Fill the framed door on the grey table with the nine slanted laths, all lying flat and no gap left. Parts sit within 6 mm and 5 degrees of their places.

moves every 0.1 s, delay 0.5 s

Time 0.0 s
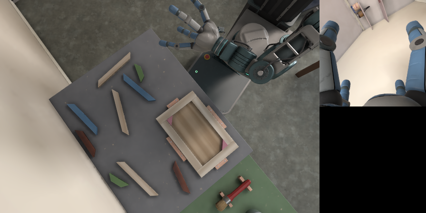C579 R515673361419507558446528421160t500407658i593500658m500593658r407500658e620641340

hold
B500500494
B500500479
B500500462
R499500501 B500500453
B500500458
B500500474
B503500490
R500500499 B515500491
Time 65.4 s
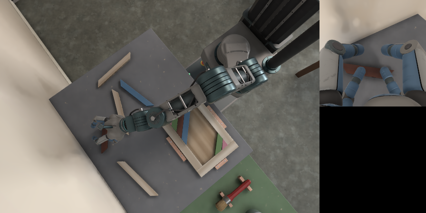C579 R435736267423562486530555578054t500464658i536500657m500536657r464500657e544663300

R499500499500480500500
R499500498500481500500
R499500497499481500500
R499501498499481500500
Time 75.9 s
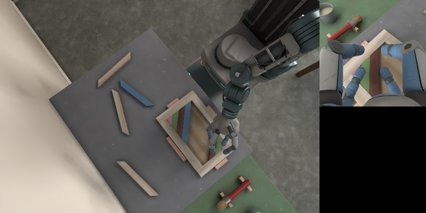C579 R563733253490567426437553557053t500464657i536500657m500536658r464500658e608641332

B498500500
B489500500
B475500500
B463500502
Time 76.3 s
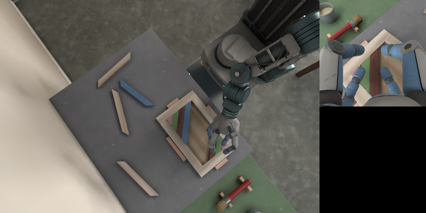C579 R563733253490567426437553557053t500464657i536500657m500536658r464500658e608641331

B461500504
B469500504
B484500503
hold
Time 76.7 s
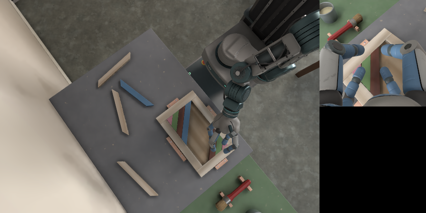C579 R565733255490567427437553557053t500464657i536500657m500536658r464500658e609641333

hold
hold
hold
hold
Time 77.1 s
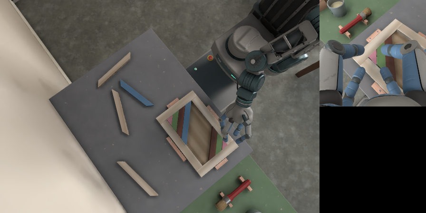C579 R578733264490567426437553557053t500464657i536500657m500536658r464500658e622641342

hold
hold
hold
R495500503500503500500
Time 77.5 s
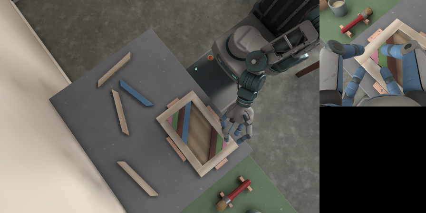C579 R578733264490567426436553556053t500464657i536500657m500536658r464500658e623641343

R488501506500506500500
R481501509499511500500e500501505
R474502512499514500500e500502508
R471502515499517501500
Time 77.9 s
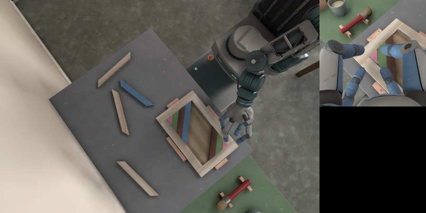C579 R578733264490567426437553557053t500464657i536500657m500536658r464500658e623641343

R467502515499519501500
R466502515499519501500
R466502516499519501500e498501500
R466501517499520501500e497502500
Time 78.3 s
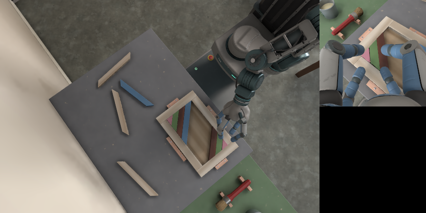C579 R571734267482566427444553563053t500464657i536500657m500536658r464500658e623641343

R466501516499520501500
R466502515499519501500
R466503516500519501500e493503493
R466502517500520502500e492504492
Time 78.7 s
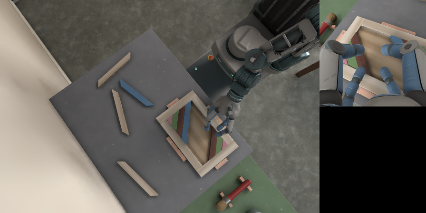C579 R557734273462565434462554575053t500464657i536500657m500536658r464500658e622641344

R467501516500520502500
R466501515500520501500
R466502515500519501500
R466501516499519502500
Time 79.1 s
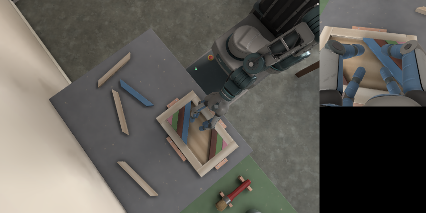C579 R542735280445564446484555582053t500464657i536500657m500536658r464500658e620642342

R466502516500520502500
R466502516500520502500
R466502515500519502500
R466503515500519501500
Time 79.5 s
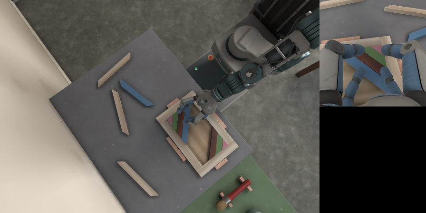C579 R527736287431563464507555583053t500464657i536500657m500536658r464500658e616643338

R466503515500519501500
R467503515500520502500
R467502516501519502500
R466502515501519501500e472519479
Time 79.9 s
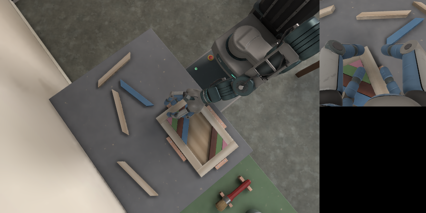C579 R510737295421560487531556576053t500464657i536500657m500536658r464500658e605647327

R465503515500519501500
R466503515500519502500
R466504515501519502500e469527481
R469504514501518501500e469530482
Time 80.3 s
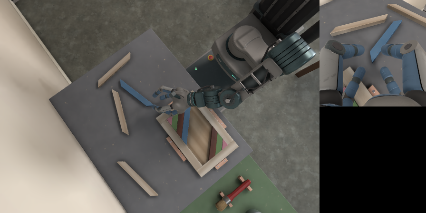C579 R497738301420559507548557566053t500464657i536500657m500536658r464500658e597650320

R472504513501516501500e471528485
R476503510501513501500
R481504508501510501500
R487504505500507501500
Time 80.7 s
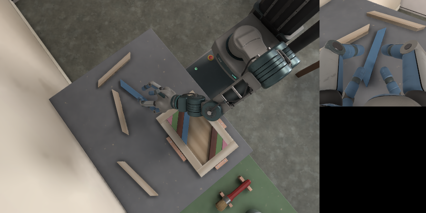C579 R483739308424558530564558551053t500464657i536500657m500536658r464500658e584658311

R492504504500504501500
R496503502
hold
hold
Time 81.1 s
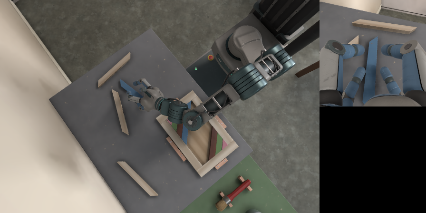C579 R472741314432557547573558536053t500464657i536500657m500536658r464500658e571670304

R500507500e500509499
R500514500500501501500i499500500m500499500r501500500e501518498
R500517500t500503499i495500498m500494498r506500498e500517498
R500514500t500504500i495500500m500495500r505500500e500512499
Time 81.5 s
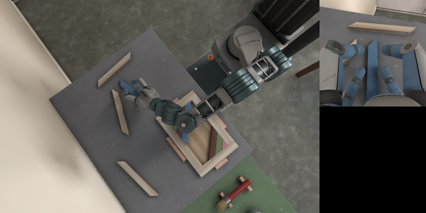C579 R469742315434556550575558532053t500464657i536500657m500536658r464500658e566674302

R500508500m500495500r505500500e501507500
R500504499t500503501i497500501m500497501r504500501e500505499
Rt500504500i496500500m500496500r505500500e501503500
R500501500t500504500i495500500m500500501r501500500
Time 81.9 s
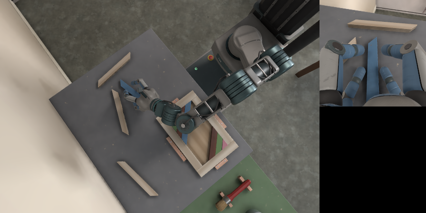C579 R469746315434556551574559532052t500465657i536500657m500536658r464500658e566677302

Rt500501499i498500499m500497499r503500499
Rt500503499i495500498m500493497r508500497
Rt500505498i491500496m500488495r513500495
Rt500506498i491500496m500488495r513500495
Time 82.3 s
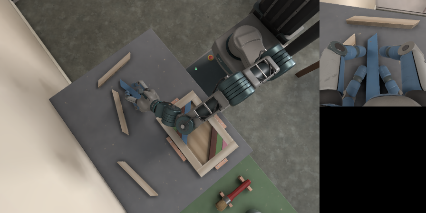C579 R469749315434556551574559531042t500469657i530500657m500530658r470500658e566681301

Rt500504498
hold
R500495500
R500486500
R503477499500497500500
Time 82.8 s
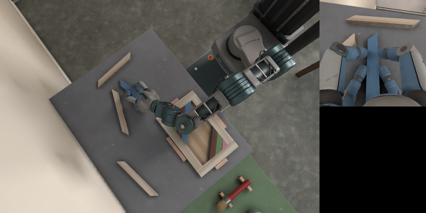C579 R469749315434556551574559532036t500473656i525500656m500529657r471500657e566682301

R508469495500493500500
R515468492500489500500
R521475488500484500500
R524484487500481500500
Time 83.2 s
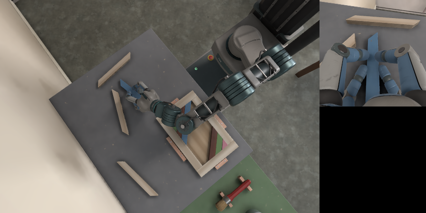C579 R469749315434556551574559532032t500477654i518500653m500528657r472500657e566681301

R524489486500480500500
R524493486500481500500
R524495486500481500500
R524497486500480499500
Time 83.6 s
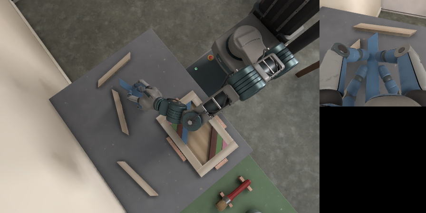C579 R472737313430556544571559538032t500477654i518500653m500528657r472500657e574672305

R524498486500480499500
R524499486500481500500
R524499486500481500500
R524499486500480500500
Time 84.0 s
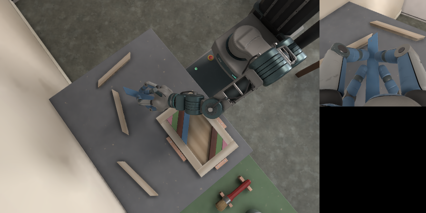C579 R483732306419555520555559559032t500477654i518500653m500528657r472500657e592660318

R500500500500500500500
hold
hold
hold
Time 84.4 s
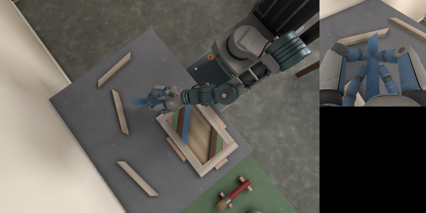C579 R492731300417555500539559571032t500477654i518500653m500528657r472500657e599655325

hold
hold
hold
hold
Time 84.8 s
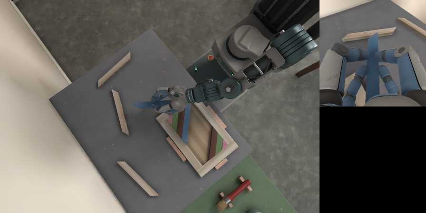C579 R495731298417555493533559574032t500477654i518500653m500528657r472500657e601653328

hold
R498500495500497500500
R496499489500494500500
R495499482500490500500
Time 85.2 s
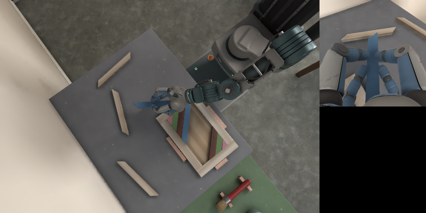C579 R495731298417555494533559574032t500477654i518500653m500528657r472500657e601653328

R495499476500486500500
R497499472500484500500
R500500469500482500500
R505500468499481500500
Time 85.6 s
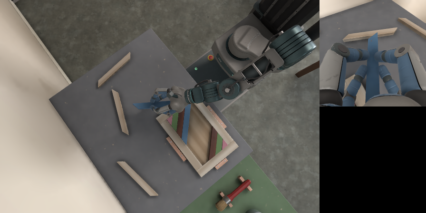C579 R495731296417555491531559575032t500477654i518500653m500528657r472500657e600653328

R508499471499481500500e495503507
R511499473500481500500e496505508
R516500474500480500500e496503508
R520500477499480500500
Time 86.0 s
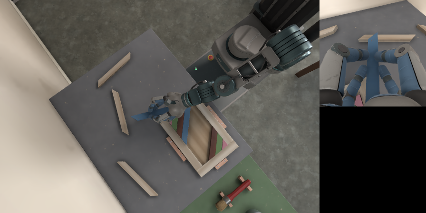C579 R493731285420555475516558580032t500477654i518500653m500528657r472500657e598654328

R522500480499481500500
R525500483500481500500
R528500485500481499500e496497505
R531500488500481499500e495494503
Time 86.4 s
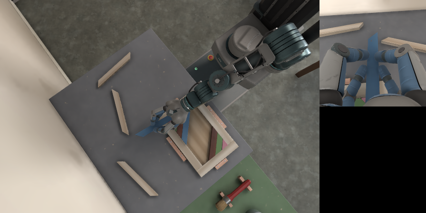C579 R498731272430555454493558581032t500477654i518500653m500528657r472500657e596655330

R533500492500481500500e497494505
R537501496499480500500e495495506
R538502500499480499500e495496507
R539505503500481499500e495496506
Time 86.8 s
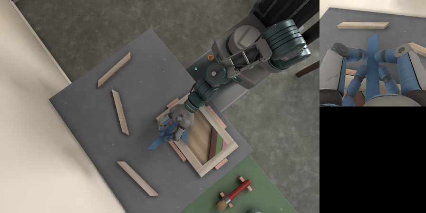C579 R508731264445555437471558576032t500477654i518500653m500528657r472500657e595655333

R540507507500481499500e492495504
R539510510500482499500e489496503
R535514511500484499500e487500504
R528517510500488499500e485502503
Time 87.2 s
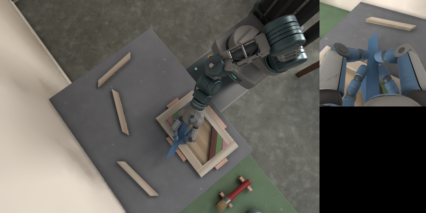C579 R523731261465555424451558565032t500477654i518500653m500528657r472500657e594652335

R519519508500491499500e484505502
R509518504
R504514502
R501507501
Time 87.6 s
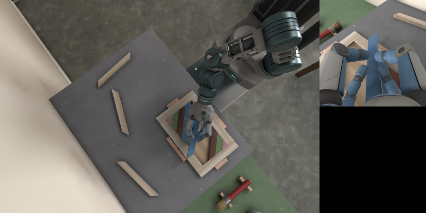C579 R540734264486555418436558550032t500477654i518500653m500528657r472500657e591650337

R500503501
hold
hold
hold
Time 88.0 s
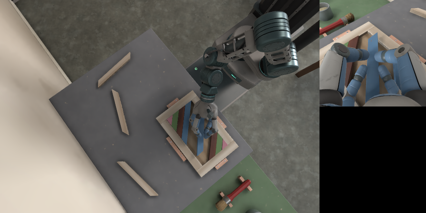C579 R547741266494555416432559543032t500477654i518500653m500528657r472500657e585652338

R500506499
R500511498501499501500
R500512498
R500509499
Rt500497501i504500502m500493497r507500497
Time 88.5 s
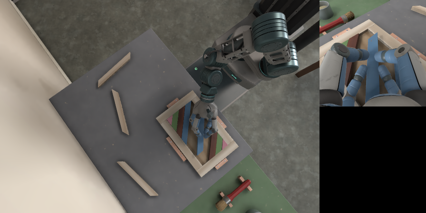C579 R547743267495555417432559543032t500477654i518500653m500528657r472500657e584653338

R499500500501500499500t500491502i511500503m500501499r499500499
R499497504502500495500t500487503i517500504m500507500r493500500
R499496507503500490500m500508500r492500500
R498496509503500487500m500507501r493500500
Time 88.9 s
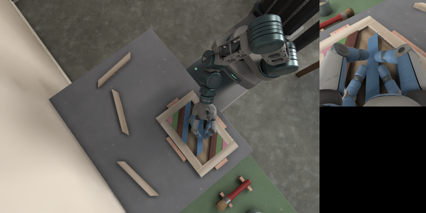C579 R547747266495556417431558543032t500477654i518500653m500528657r472500657e582655337

R497497510503499486500m500506501r496500500
R497497510503499486500i502500501m500505501r499500500
R497497509502499487500m500505501
R501499501501499492500
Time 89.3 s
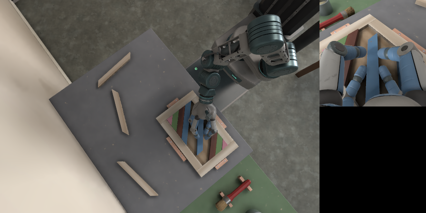C579 R547747267498557418434561544045t500468657i529500656m500531657r468500657e581655337

R507500493
R511501487500500499500m500503500
R513500485m500501500
R512500485m500499500
